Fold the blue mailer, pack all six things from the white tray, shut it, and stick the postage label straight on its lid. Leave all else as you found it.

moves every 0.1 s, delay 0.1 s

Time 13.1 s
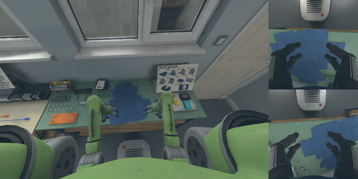C556 R538686319476597499403475495079t518452647i518547647m482547647r482453647e549634243 L455686314524597502403524495070t518543646i518458646m482458646r482542646e452637238

R488504506500499499500 L491503512500500501500
R474509514501498497500 L481506526500500502500
R460515522501497495500 L471510541499500504500
R452519527501497494500 L465512550499500505500
R446520531501497494500 L462513556499500505500
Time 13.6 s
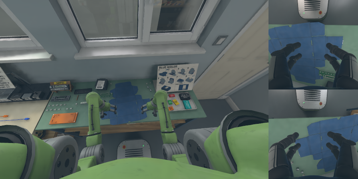C556 R529689324480598499402480492079t518452647i518547647m482547647r482453647e549636250 L449688324521598501402521495070t518543646i518458646m482458646r482542646e450638249

R445520531501497494500 L460513556500500505500
R444520530502496494500 L460513556500499506500
R445520529502496494500 L461514554500499506500
R446520529502496494500 L463519552501500505500
R448519528502497494500 L465524549
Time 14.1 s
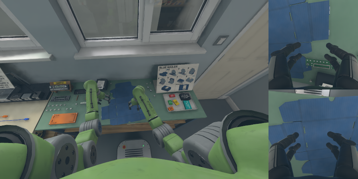C556 R502700339492600498401492486079t518452647i518547647m482547647r482453647e540636271 L429696352514599498401514494070t518543646i518458646m482458646r482542646e441633279

R456515524502497495500 L471525541
R466511518502498497500 L478521530
R482506509 L489512515
R495501502 L497503504501500502500
L502499497
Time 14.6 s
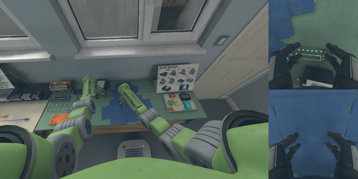C556 R482708350501600499402500482079t518452647i518547647m482547647r482453647e525629287 L416707370512599498401512494070t518543646i518458646m482458646r482542646e433620301

hold
hold
hold
R500500501
R501501501 L501499500
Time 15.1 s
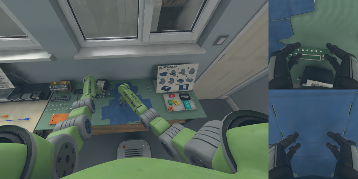C556 R482708351500600500402500482079t518452647i518547647m482547647r482453647e524629288 L416707371511599498401511494070t518543646i518458646m482458646r482542646e432620302

hold
R502499499
hold
hold
R501505498500499500500 L501505497501499500500
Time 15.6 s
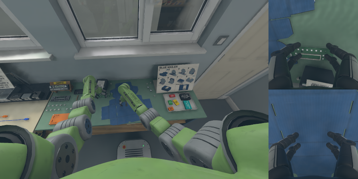C556 R482708351500600500402500482079t518452647i518547647m482547647r482453647e524629288 L416707371511599498401511494070t518543646i518458646m482458646r482542646e432620302

R501511497 L501511496
R501512497 L501513496
R501509499500500500500 L501509498
R502507499 L501505499
R501504499 L502503498500500501500r500501500
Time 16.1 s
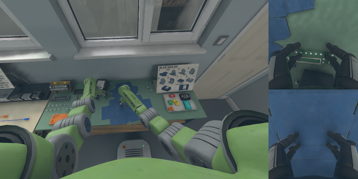C556 R482713351500600500402500481079t518452647i518547647m482548647r482452647e524629288 L416712371511599499401511494070t518543646i518458646m482458646r482542645e432620303

hold
R502505499i500501500m500501500
hold
Lr500501501
Rr500499500
R503504499500501500500 Lr500502501
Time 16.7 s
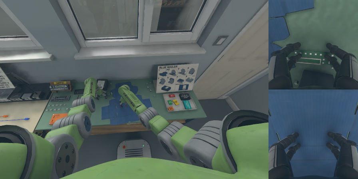C556 R482713352500600500402500481079t518452647i518548646m482548647r482452646e523629290 L416712372509600500401509494069t518543646i518458646m482458646r482542645e432619305

R505504500500502500500m500501500
R508504502499504499500
R511504503499505499500
R513504504500505499500r500496501 Lr500503501
R514504504500505499500i500498500m500498500r500495501
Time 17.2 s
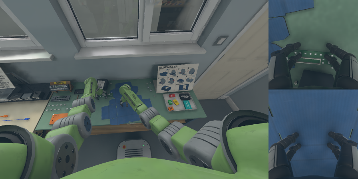C556 R484713353500600500401500486082t518452647i518550646m482550646r482455646e524629290 L416712372509600500401509494069t518543646i518458646m482458646r482542645e432619305

R513504503499505500500i500497500
R512504502499505500500i500496500r500494501 Lr500504501
R510504501r500492501
R509504501500503500500i500499500r500490501
Rr500490501 Lr500504501
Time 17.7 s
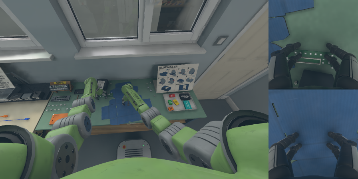C556 R488713355500600501400500492080t518452647i518548646m482548646r482456647e526629291 L416712372509600500401509493069t518543646i518458646m482458646r482542645e432619304

R504505499499501500500r500489500
R503505498i500499501 Lr500505501
Rr500489500
R504504498t500497500i500502501m500502500r500489499
R503500498t500492500i500509501m500508501r500485499
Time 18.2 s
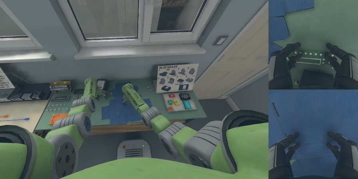C556 R489713355500600501400500494080t518452647i518548646m482548646r482449647e526629291 L416712372509600500401509494069t518543646i518458646m482458646r482542645e432619304

R503496497t500487500i500516500m500513500r500480498 L501501498
R501495498t500484500i500523499m500517500r500487499
R500495499t500486500m500517499r500491500
Rt500491500i500508499r500497501
Rt500493500m500505500r500500501
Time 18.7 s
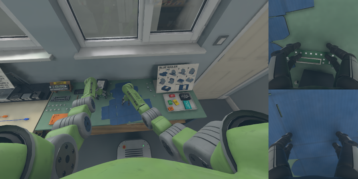C556 R489711354500600500400500494124t518432647i518572646m482569647r482427646e527629289 L416712371509600500401509494069t518543646i518458646m482458646r482543645e432619304

Rt500497500
Lr500504501
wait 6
R501501499
R501503499
R501505499
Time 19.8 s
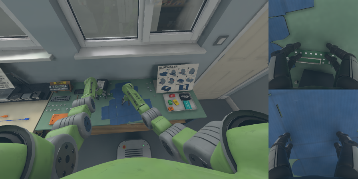C556 R489711354500600500400500494126t518428647i518572646m482572647r482428646e527629289 L416712371509600500401509494069t518543646i518458646m482458646r482543645e432619304

R500505500
R500505500
R500505499
hold
Rt500501500i500500501
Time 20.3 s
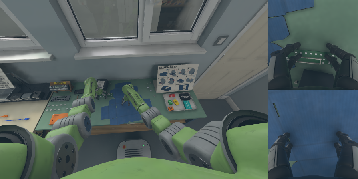C556 R489714355500600500400500494126t519427647i518572646m482572647r482427646e526629290 L416712372509600500401509494069t518543646i518458646m482458646r482543646e432619304

Lr500503500
Rt500502500 Lr500502500
R502504499r500501501
R503504499500501499500
R505504500500502499500i500499500
R508504501500503500500
R511504502500505500500m500499500
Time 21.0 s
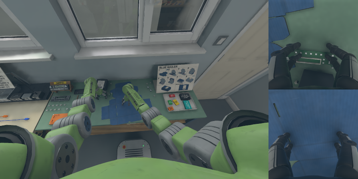C556 R490713355500600500400500495126t519428646i518573647m482573646r482428647e526629291 L416712372510600500401510494069t518543646i518458646m482458646r482544645e432619305

R513504501499506500500 L502501497r500502501
R514504501499505500500i500497501
R513504501499505500500m500498501
R512504500500505500500
R511504500t499499500r500499499
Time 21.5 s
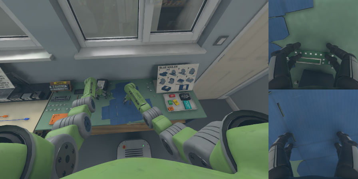C556 R494713357501600500400501503126t519429647i518573646m482573646r482429647e528629291 L416712371509600500401509494069t518543646i518458646m482458646r482543645e432619304

R509504500499503500500i500496501m500497501
Lr500501500
R504504498t500499500
R503504498500500500500i500496501m500496501
hold
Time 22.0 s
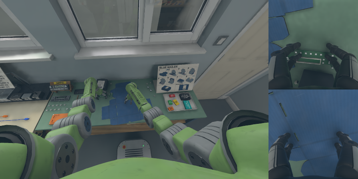C556 R497714358500600500400500507126t518428647i518572646m482573646r482428646e529629291 L416712371510600500401510494069t518543646i518458646m482458646r482543645e432619304

Rr500499500
Ri500496502r500499500 L500501497
Rm500497502 L498501497
L495501496
L492501496
Rt501499500m500496501 L490500496
L489500496
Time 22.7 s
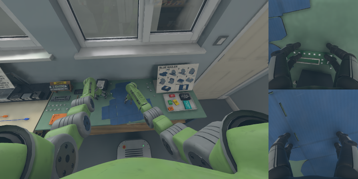C556 R496713358500600500400500507126t518428647i518572647m482572647r482428646e529630291 L413712371510600500401510494069t518543646i518458646m482458646r482541645e430618305

L490500496r500504501
L490500497r500505501
L492500497
L494500497r500506501
L497501496
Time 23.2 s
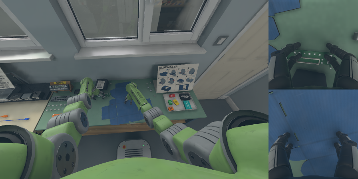C556 R497713358500600500400500507126t519428647i518572647m482572647r482428646e529630291 L408712371510600500401510494069t518543646i518458646m482458646r482541645e427614307

Lr500506501
hold
Lr500506501
Rm500498501
hold
Rt499500500 Lr500504500
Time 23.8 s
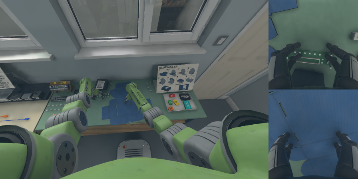C556 R496713358500600500400500507126t519428647i518572647m482572647r482428646e529630291 L406712371509600500401509494069t518543646i518458646m482458646r482544646e426613308

Rr500500501
Lr500502500
hold
Rt500502500i500496501m500496501r500502500 L502499497t500498497i500502497m500501497r500497498
R504498497t500508500i500492500m500492500r500507499 L502494497t500494492i500507490m500507490r500490490
R504492497t500512500i500488500m500488500r500511500 L503488497500500499500t500490487i500511486m500511486r500486486
R502489498t500511500i500489500m500489500r500511500 L503485496t500489492i500503500m500503500r500495500
R501487499t500507500i500489500m500489500r500511500 L505486493t500490498i500512499m500513499r500487500
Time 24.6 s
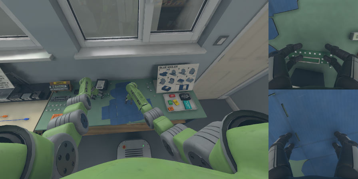C556 R498712357500600500400500507112t518436647i518564647m482564647r482435647e530630289 L407711370510599499401510494055t518536638i518466637m482465637r482535636e427616304

R502488498t500505500i500489500m500489500r500511500 L507486492t500504502i500502495m500502495r500497495
R503488500500499501500t500504500i500489500m500489500r500511500 L509487491t500505499i500499494m500500494r500500494
R507490504500498502500t500505500i500489499m500489499r500511500 L513489491500499499500t500502495i500496495m500496495r500504495
R512494507500496504500t500507500i500489494m500489494r500511496 L519494491500498498500t500496496i500497502m500501497r500499497
R517497510499495505500t500508500i500488489m500488489r500511491 L523497491500498497500t500492501i500512499m500515493r500485493
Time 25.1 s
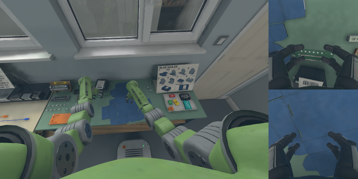C556 R498706358499600500400499505086t518446647i518548647m482548647r482451647e531630289 L410704367510599500401510493049t518533633i518469632m482469632r482531632e431624296

R519498511499494506500t500509498i500488485m500488485r500512485 L526499491501497497500t500503504i500500499m500500499r500500499
R519498512500494506500t500509494i500496493m500496493r500510487 L527500491501497496500t500502499i500498499m500497501r500503501
R520499511500494506500t500509491i500497494m500497494r500504493 L527501490501497496500t500502497i500495499m500492503r500508503e510511487
R520498512500494506500t500509489i500498498m500498498r500502498 L526500491501497496500r500504501e510511488
R520498512500494506500t500512492i500495498m500495498r500504498 L527500490500497496500i500500499e510510488
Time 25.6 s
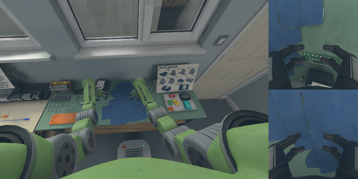C556 R507705363489599499401489495056t518460641i518533633m482533633r482469631e536629291 L423704362516599502402516489046t518531632i518470632m482471630r482529630e436630288

R519498512500494506500t500515497i500483493m500483493r500517493 L526500491500497497500
R519499511500494505500t500498501i500500499m500500499r500499500 L526501491501497497500
R517499511500494505500t500497497i500504501m500504501r500495502 L525501492501497496500
R515501508500495504500 L522501492
R511504506500497503500 L516505494500498498500
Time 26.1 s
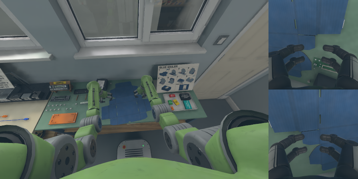C556 R516705370479598496403479484042t518469634i518527629m482527629r482473630e541627297 L436704358521598504404522483045t518531631i518470631m482470631r482530631e442634281

R506509502 L510510495
R502510501500499501500 L505513497
R501509499 L502511499501500499500
R500505499 L500507499
hold
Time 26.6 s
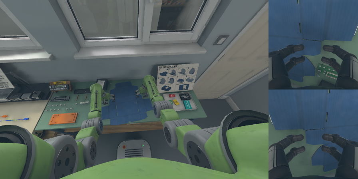C556 R519709372476597495405476481045t518469631i518530630m482530631r482470631e543626301 L441709357523597505405524482045t518531631i518470631m482470631r482530631e443635279

hold
hold
hold
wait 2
R500498498
hold
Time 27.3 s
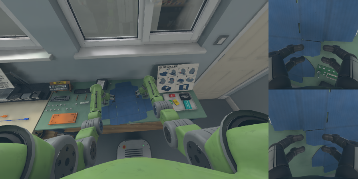C556 R519709372476597495405476481045t518469631i518530630m482530631r482470631e543626301 L441709356523597505405524482045t518531631i518470631m482470631r482530631e443636278

hold
hold
R501506498 L501505499
R501511498 L501511500
R500514499 L501514500
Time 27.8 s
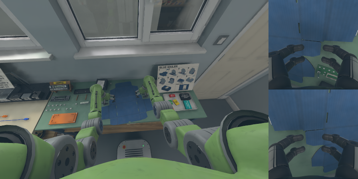C556 R519710372476597495405476481045t518469631i518530630m482530631r482470631e543626301 L441710357523597505405524482045t518531631i518470631m482470631r482530631e443636279

R499512500 L501513500
R499510498 L502510499
R498505498 L503505499
R496502498 L505504498
R495502497 L506503499
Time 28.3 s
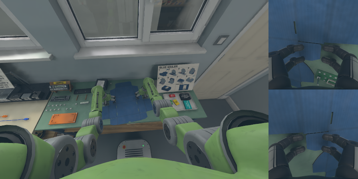C556 R518715372476597495405476481044t518469630i518530630m482530631r482470630e542626303 L441715357523597506405524482045t518531630i518470631m482470631r482530630e443636280

R494502497 L507503499
R494501497 L507503500t500500501
R495500498t500501500 L506501499
R496498498 L505499499t500499501i500501499m500501499
R496496498 L504497499t500496500i500505499m500505499r500494499
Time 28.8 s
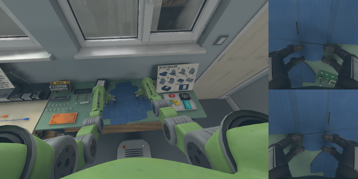C556 R516715372477597495405477481047t518467631i518530630m482530631r482468631e541625304 L443715358522597505404523482048t518533631i518470631m482470631r482532631e444636281

R496492498t501504500r500503500 L504494499t500494499i500506498m500506498r500492498
R495487497t501506499 L505488499
R495484497r500505499 L506484499i500504499m500504499r500491497
R495488497t500508498r500506499 L506488499
Rr500507498 Lt500495499i500499500m500499500r500494498
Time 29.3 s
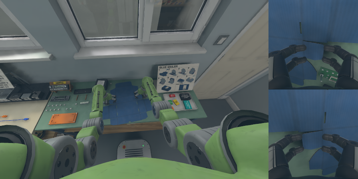C556 R516712371477597495405477481048t519465632i518530630m482530631r482466632e542626300 L444712357523597505404523482042t518533631i518475629m482475629r482532631e444636279

Rt500509497 Lt500497500i500497501m500497501r500496500
Rr500507498 Lt500498500i500496501m500496501r500497500
L504500500t500498500r500498500
R493495497t499508498 L507494501
R488487495r500506500 L511486501t500496499r500495499
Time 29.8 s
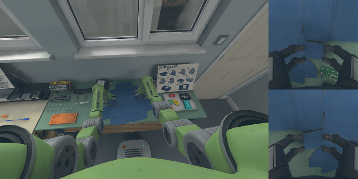C556 R516710371477597495405477481045t519468630i518530630m482530631r482469630e541626301 L444710357523597505404523482045t518534631i518473630m482473630r482533631e444636279

R482483494t499508499 L517482502t500494498i500502499m500502499r500493498
R478484493 L522483503r500492498
R474489493499500502500t500499501 L526488504500500497500i500502500m500502500r500493499
R472494492498500504500t500494501 L530494504500500495500i500500501m500500501
R470504492497500506500t500493502r500505502 L532505505500500493500i500498501m500499501r500498502
